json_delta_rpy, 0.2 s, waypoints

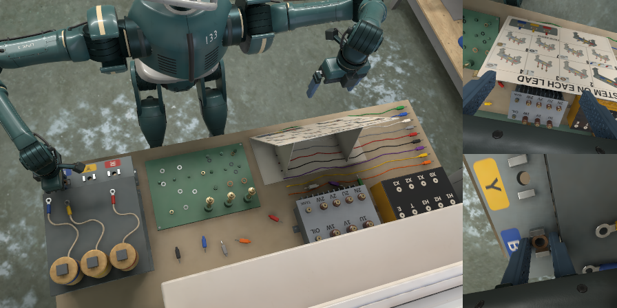R 334 -434 889, 0 0 -100, 100 1 0, 25. L 330 349 1182, 0 0 -100, 0 100 0, 110. Base. Camera 763 -142 1987, -35 20 -92, 25 96 11

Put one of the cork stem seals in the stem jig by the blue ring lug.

{"right": {"position": {"x": 1.3, "y": 8.9, "z": 18.6}, "rotation": {"roll": 0.0, "pitch": 0.0, "yaw": 1.5}, "grip": 0.28}, "left": {"position": {"x": -0.3, "y": -0.2, "z": 0.0}}, "base": {"forward": -0.1, "left": 0.0, "turn_left": 0.0}}
